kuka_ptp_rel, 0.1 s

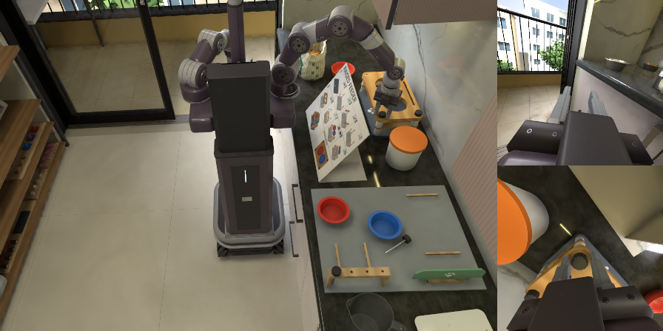R joints 110 21 25 87 1 47 101, -78 -584 129, 1 -1 -100, 52 85 0, 38. L joints -30 68 37 78 0 -94 0, 522 -77 -12, 87 -49 1, -49 -87 0, 36. Torso joints 704. Base. Camera -1268 -28 1260, 64 1 -77, -4 -100 -4

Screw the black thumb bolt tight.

R: PTP_REL {A1 -0.02, A2 -0.15, A3 0.08, A4 0.12, A5 -0.09, A6 -0.21, A7 -11.77}
